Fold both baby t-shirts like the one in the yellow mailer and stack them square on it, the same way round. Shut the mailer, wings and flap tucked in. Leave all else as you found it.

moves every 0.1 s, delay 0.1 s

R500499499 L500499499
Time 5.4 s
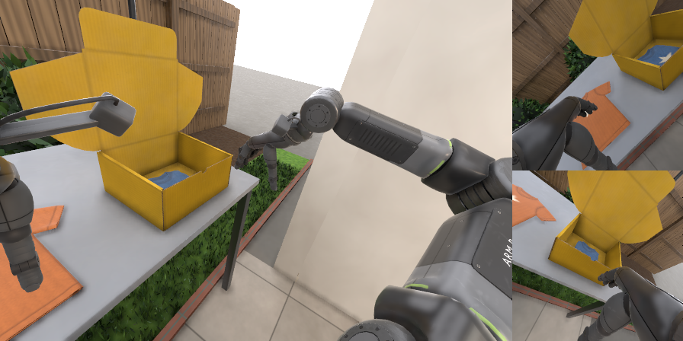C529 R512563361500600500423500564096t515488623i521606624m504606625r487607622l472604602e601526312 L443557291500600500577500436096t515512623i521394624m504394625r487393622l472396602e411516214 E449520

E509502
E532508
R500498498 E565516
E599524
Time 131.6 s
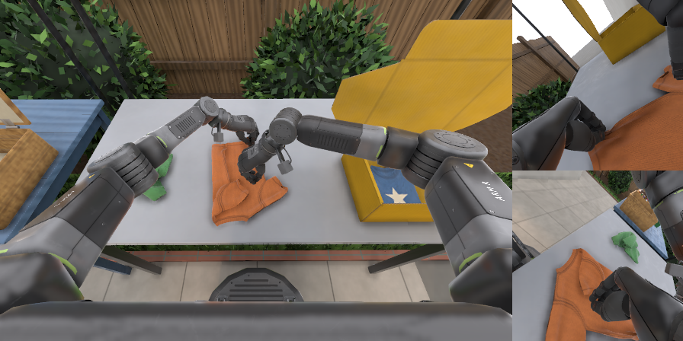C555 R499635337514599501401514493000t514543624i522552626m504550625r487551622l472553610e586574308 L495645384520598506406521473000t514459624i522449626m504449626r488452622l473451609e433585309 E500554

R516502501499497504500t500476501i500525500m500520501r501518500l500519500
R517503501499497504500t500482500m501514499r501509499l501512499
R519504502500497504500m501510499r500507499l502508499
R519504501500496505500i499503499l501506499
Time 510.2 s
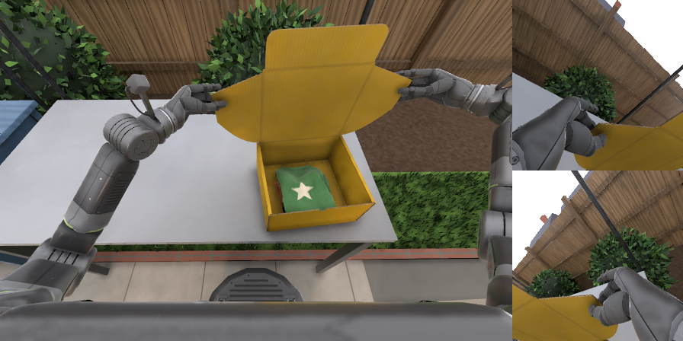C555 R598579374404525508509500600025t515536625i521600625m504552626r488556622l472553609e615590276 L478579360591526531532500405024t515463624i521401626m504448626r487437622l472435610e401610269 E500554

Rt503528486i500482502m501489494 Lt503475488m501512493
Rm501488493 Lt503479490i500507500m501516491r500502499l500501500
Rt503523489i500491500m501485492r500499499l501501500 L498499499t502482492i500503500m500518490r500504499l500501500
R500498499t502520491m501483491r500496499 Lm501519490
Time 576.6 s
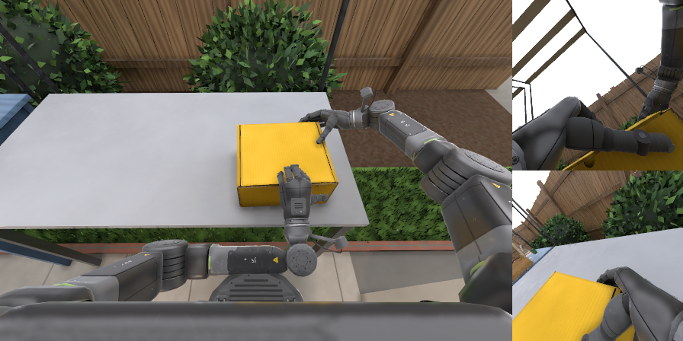C555 R545625380418544463467517593096t520477618i521596625m504596625r488597622l472597606e596579301 L528616331500534594502594466049t598516585i522453625m505449625r488450621l472451609e449622273 E500554

L500506499
L500506499
L499505499
L499505499
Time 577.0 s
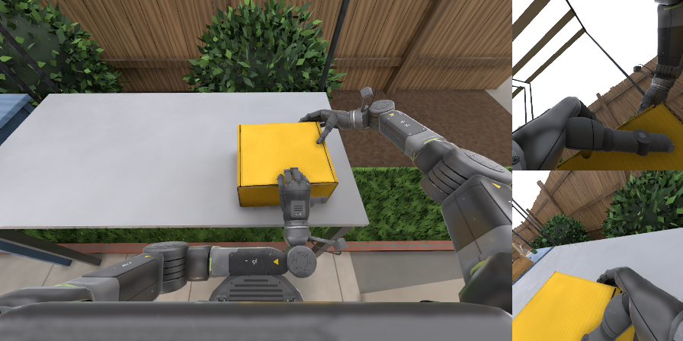C555 R545625380418544463467517593096t520477618i521596625m504596625r488597622l472597606e596579301 L528619330500534594502594466050t598516585i522453625m505449625r488450621l472451609e449623272 E500554

L499504499
hold
hold
hold
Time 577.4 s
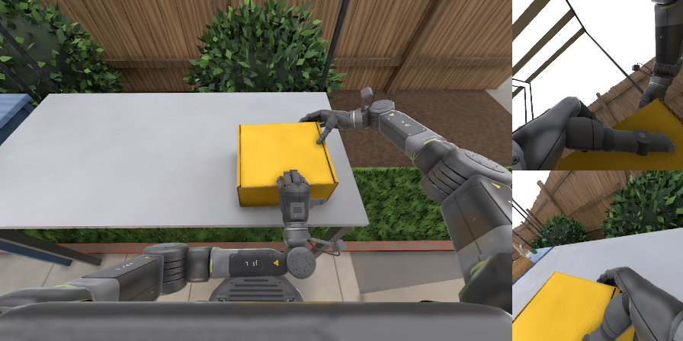C555 R545625380418544463467517593096t518477618i521596625m504596625r488597622l472597606e596579301 L528621330500534594502594466050t598516585i522452625m505449625r488450621l472451609e449623271 E500554

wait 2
L499500500
hold
L499499500
hold
L499499500
hold
R499497500
R500495501
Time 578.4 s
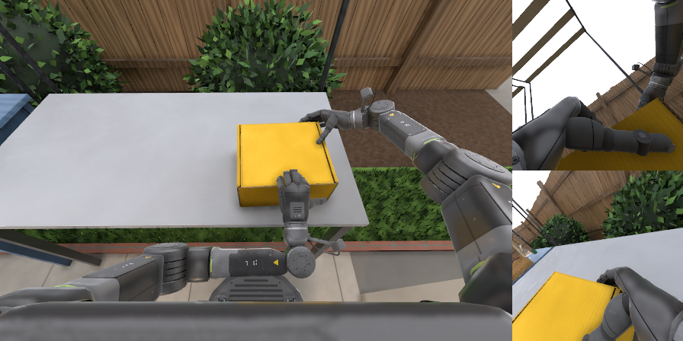C555 R545625380418544463467517593096t518477618i521596625m504596625r488597622l472597606e596580301 L528621331500534594502594466050t598516585i522452625m505449625r488450621l472451609e449623271 E500554

R500492502
R500491502
R500490502
R501489501
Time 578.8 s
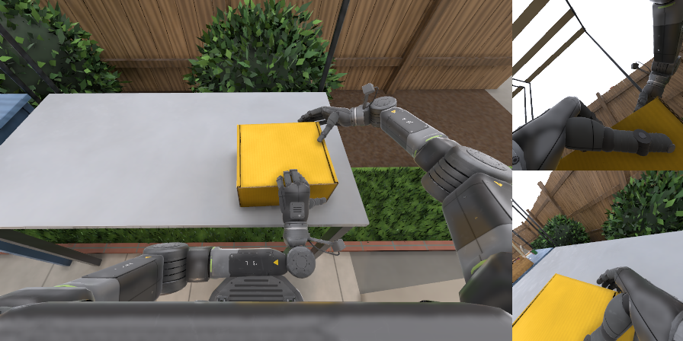C555 R545622381418544463467516593096t515478618i521596625m504596625r488597622l472597606e596578302 L528621330500535594502594465050t598516585i522452625m505449625r488450621l472451609e449623271 E500554

R502487501501502500500
R504485500502503500500
R508482499503505500500
R511479498503506500500
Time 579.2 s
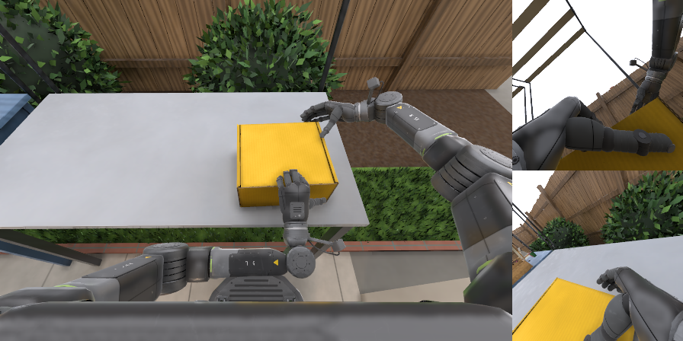C555 R547617382417545466470515594096t515478618i521596625m504596625r488597622l472597606e599576300 L528621330500534594502594466050t598516585i522452625m505449625r488450621l472451609e449623271 E500554

R515478496503506500500
R518477496503506500500e524483486 L499498499
R521477494505508499500e529478480 L499497499
R523477491506511499500e533477473 L499497499
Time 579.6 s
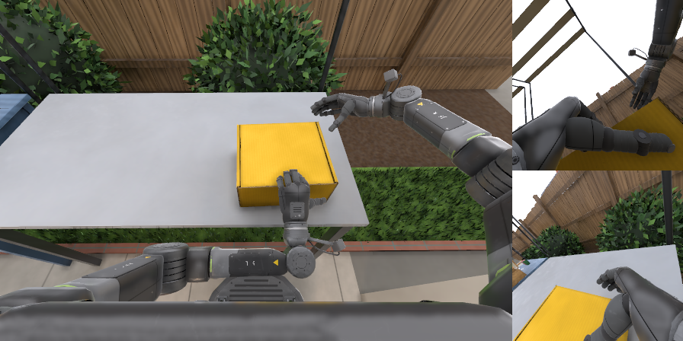C555 R554608381415546476479510597096t515478618i521596625m504596625r488597622l472597606e609572294 L528621330500534594502594466050t598516585i522452625m505449625r488450621l472451609e449623271 E500554

R526478483508514500500e537480462 L499496498
R529477477509516500500e538481452 L499495498
R532478472509517500500e535483447 L499494498
R530480469509517500500 L499494498
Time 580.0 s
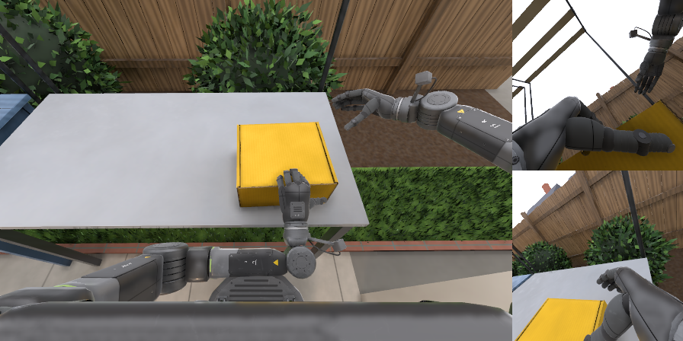C555 R566599375413548501500498600096t515478618i521596625m504596625r488597622l472597606e624562279 L528619330500535594502594465050t598516585i522452625m505449625r488450621l472451609e449623271 E500554

R525485469509516500500 L498492498
R520488471509515500500 L497491498
R513492478506511500500 L497492498
R507495486504507500500 L497494499
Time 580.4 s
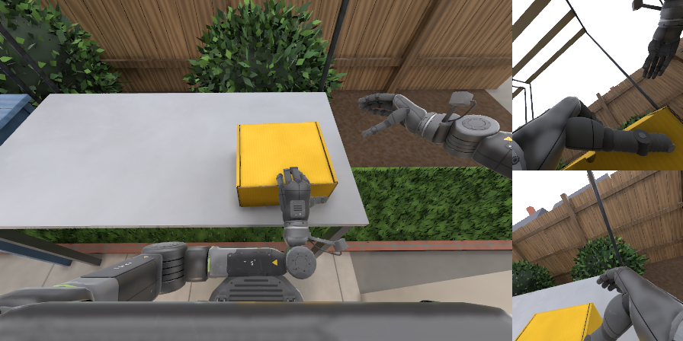C555 R576594365415547525521487597096t515478618i521596625m504596625r488597622l472597606e634558258 L528617330500534594502594466050t598516585i522452625m505449625r488450621l472451609e448623272 E500554

R503497491503505500500 L497496499
R503498491503505500500 L497496499
R503498490503505500500 L498495499
R502498491502504500500 L498495499
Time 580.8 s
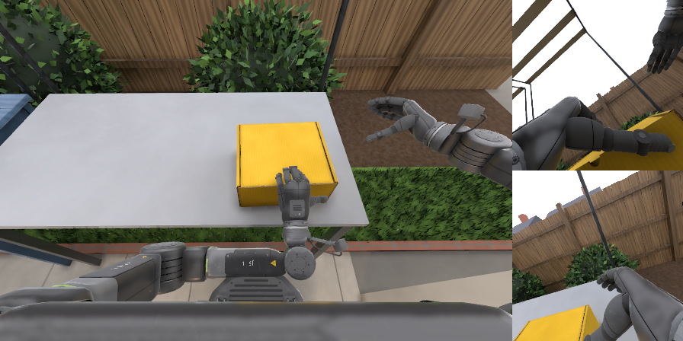C555 R579592359419545537532481593096t515478618i521596625m504596625r488597622l472597606e636557249 L527614329500534594502594466050t598516585i522452625m505449625r488450621l472451609e447623272 E500554

R500498492502503500500 L497495498
R500498493502503500500 L497496499
R502500492502504500500 L497496499
R502498493502504500500 L497495499
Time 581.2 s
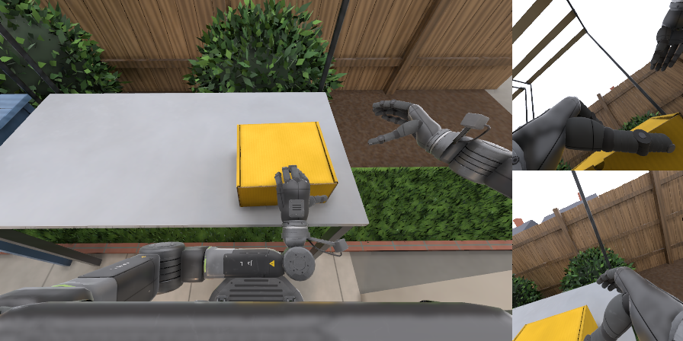C555 R580592356421544542536478591096t515478618i521596625m504596625r488597622l472597606e636560244 L526613328500534594502594466050t598516585i522452625m505449625r488450621l472451609e447623272 E500554

R501499493502503500500 L497495499
R501498493502503500500 L498496499
R502499489503505500500 L497494498
R503498481504508500500 L495491496e498498503
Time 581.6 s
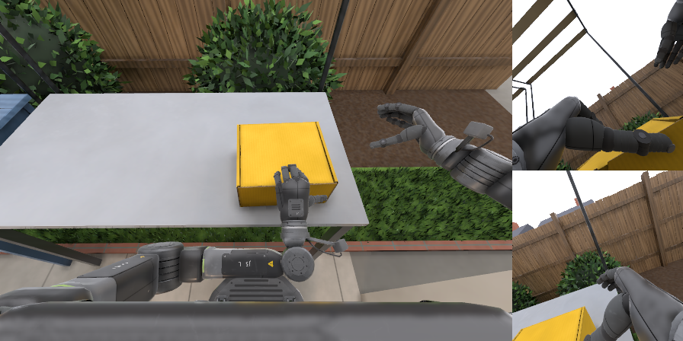C555 R581592353423543548541476588096t515478618i521596625m504596625r488597622l472597606e636565238 L525611328500534594502594466050t598516585i522452625m505449625r488450621l472451609e446623272 E500554

R504498474505511500500e486537459 L493488495
R504498472506511499500e480541457 L493487495
R503499478505509499500e480534466 L494490497
R501499490e489516483 L497494499
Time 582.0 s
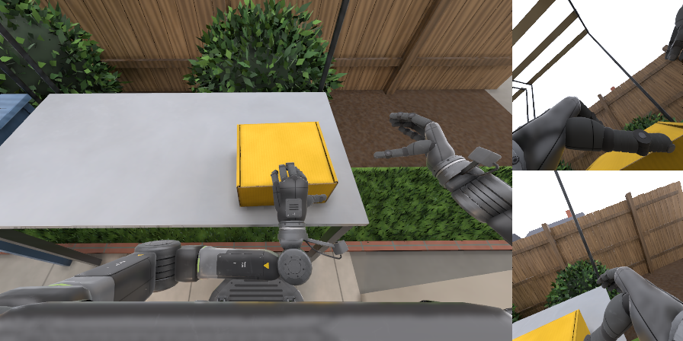C555 R584591343432540562553469579096t515478618i521596625m504596625r488597622l472597606e630578223 L523606326500534594502594466050t598516585i522452625m505449625r488450621l472451609e444623273 E500554

R499500499e497504496
hold
hold
hold
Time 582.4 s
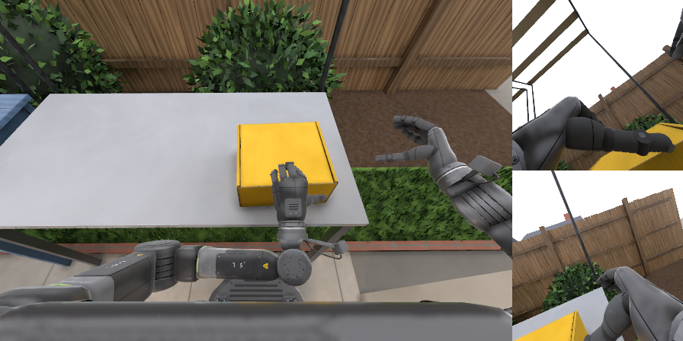C555 R584591341433539564555468577096t515478618i521596625m504596625r488597622l472597606e628583219 L523606326500534594502594466050t598516585i522452625m505449625r488450621l472451609e444622273 E500554

hold
R498499502 L499500501
L499500502
hold
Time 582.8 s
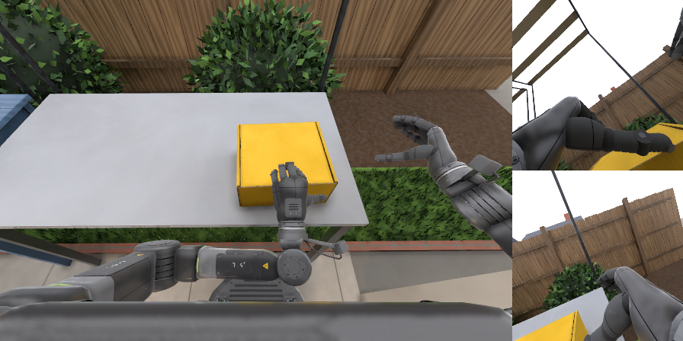C555 R584591342433539564555468577096t515478618i521596625m504596625r488597622l472597606e628583219 L523606326500534594502594466050t598516585i522452625m505449625r488450621l472451609e444622273 E500554

hold
hold
Rt501508504i500504500m500505500r500504500l500504498 L493493500500502499500t490499512i501490502m500489501r499489502l498492502
Rt502510505i500506500m500510500r500510500l500508496 L486487500499505498500t460492532i500465501m499463501r500464501l499467501
Rt502508504i500506500m500510500 L483484501498506497500t429485538i501461502m499466501l500461500
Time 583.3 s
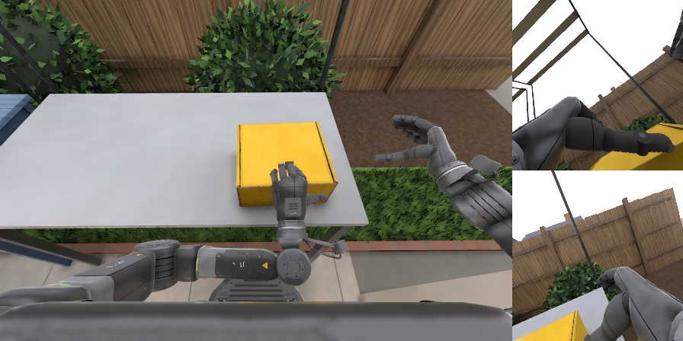C555 R584591342433539564555468577096t515478618i521597625m504596625r488597622l472597606e628583219 L523606326500534594502594466050t597516585i522452625m505449625r488449621l472451609e443622273 E500554

Rt500504502i500504500 L482484501498506497500t433488526i499465499m500469499r500467499l501464496
Ri500503499 L482484501498506497500t458498509i498472497m500477498r500479499l502478494
L481486501499506497500t484508500i498482498m500480499r500480499l501484493
Rt499500500 L479488502499507497500t493508498r500487499e471491506
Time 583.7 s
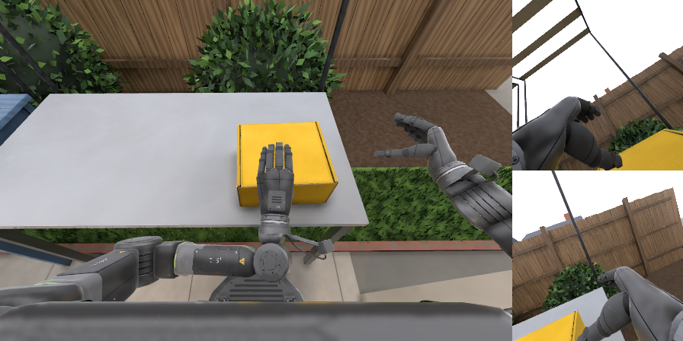C555 R584591342433539564555468577096t516488623i521604625m504606625r488606622l472604602e628583219 L516598326511537592502593463082t523504624i522408627m504407626r487406623l471406608e433621275 E500554

L477491502498507496500t496504499i500494499l500494496e467489505
L476495502498507496500
L474497503498507497500
L473499503499506497500t499500500
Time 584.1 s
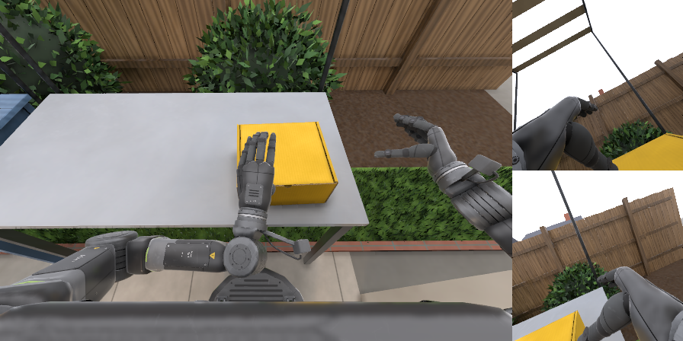C555 R584591342433539564555468577096t515488623i521602625m504606625r488606622l472604602e628582219 L507595326522538590503592460096t516512623i521396625m504394625r487393622l472398604e419617276 E500554

L472499503499506497500
L471499503498507497500e459478495
L469498503498507497500e457473494
L469499503498507497500e458471490
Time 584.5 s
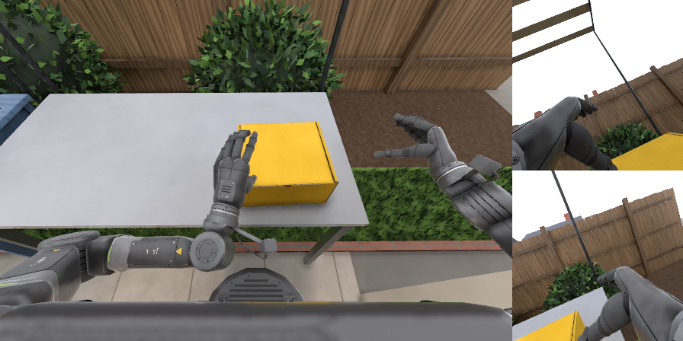C555 R584591342433539564555468577096t515488623i521602625m504606625r488606622l472604602e628583219 L498594327531539587503591458096t515512623i521396625m504394625r487393622l473399604e402609274 E500554

L469499504498507497500e459469486
L469499504498507496500e461467484
L469499504498507496500e464466483
L469499504498507497500e467465482
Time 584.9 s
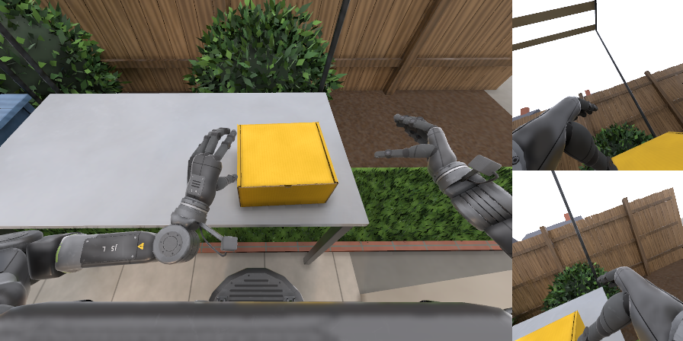C555 R584591342433539564555468577096t515488623i521602625m504606625r488606622l472604602e628583219 L486594328542540582502590455096t515512623i521396625m504394625r487393622l473399604e385596269 E500554

L470499504498506498500e471466481
L471499504499506498500e476467481
L472500504499506497500
L473501504499505497500
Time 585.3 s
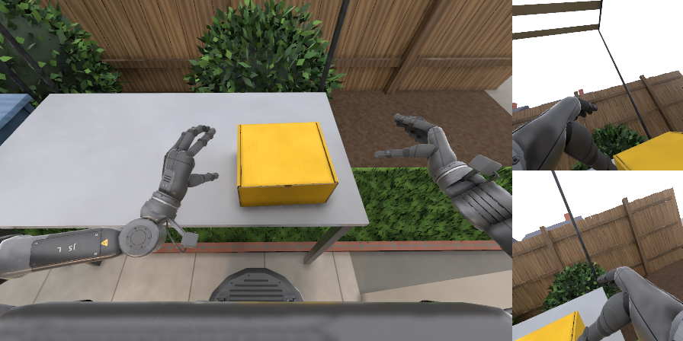C555 R584591342433539564555468577096t515488623i521602625m504606625r488606622l472604602e628582219 L474594328551540576501588453096t515512623i521396625m504394625r487393622l473399604e373582261 E500554

L474500504498505497500
L475500505498505498500
L477499505499505498500
L478500504499504498500
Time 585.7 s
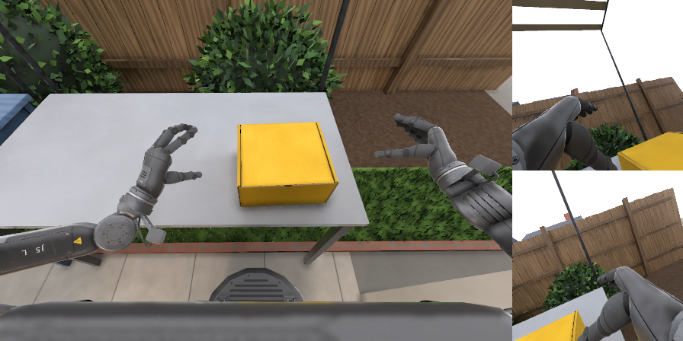C555 R584591342433539564555468577096t515488623i521602625m504606625r488606622l472604602e628583219 L462594330559539570501587451096t515512623i521396625m504394625r487393622l473399604e367571253 E500554

L479500504499504498500
L486500503
hold
hold
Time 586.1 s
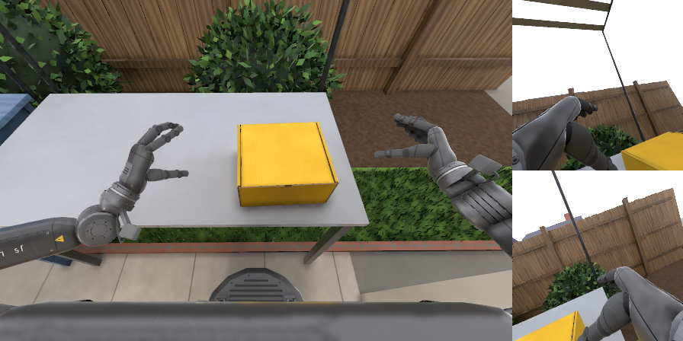C555 R585591342433539564555468577096t515488623i521602625m504606625r488606622l472604602e628583219 L454594331564538567500587450096t515512623i521396625m504394625r487393622l473399604e365564249 E500554

hold
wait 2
R501500501 L501500502
hold
hold
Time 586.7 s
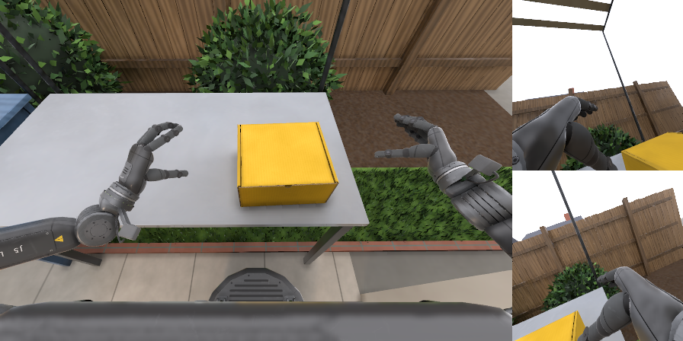C555 R585591342433539564555468577096t515488623i521602625m504606625r488606622l472604602e628582219 L454594331564538567500587450096t515512623i521396625m504394625r487393622l473399604e365564249 E500554

hold
hold
hold
hold
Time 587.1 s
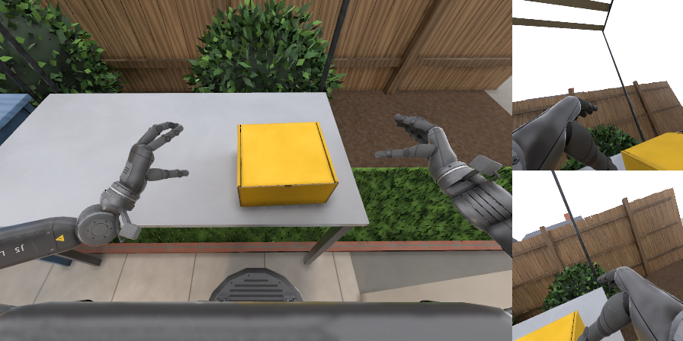C555 R585591342433539564555468577096t515488623i521602625m504606625r488606622l472604602e628582219 L454594331564538567500587450096t515512623i521396625m504394625r487393622l473399604e365564250 E500554

hold
hold
hold
hold
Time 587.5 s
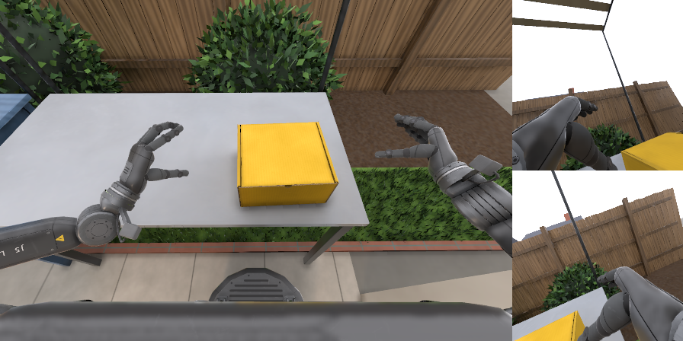C555 R585591342433539564555468577096t515488623i521602625m504606625r488606622l472604602e628582219 L454594331564538567500587450096t515512623i521396625m504394625r487393622l473399604e365564250 E500554

hold
hold
hold
hold
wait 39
done
